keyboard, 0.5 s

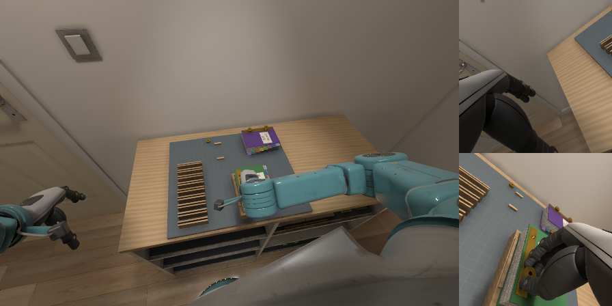R 52 543 277, 0 100 1, 7 -1 100, 13, tips 16 32 125, 24 61 125, 6 60 125. L -357 428 155, 0 100 0, 39 0 -92, 96, tips 15 12 123, 21 -106 124, 4 -106 125. Base. Head -23 50. Camera 664, 0 77 64, 100 0 0

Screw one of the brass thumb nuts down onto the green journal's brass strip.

R> r6 w1 k3 q17 z6 thumb -1 -15 3 index 1 7 1 middle 0 10 3
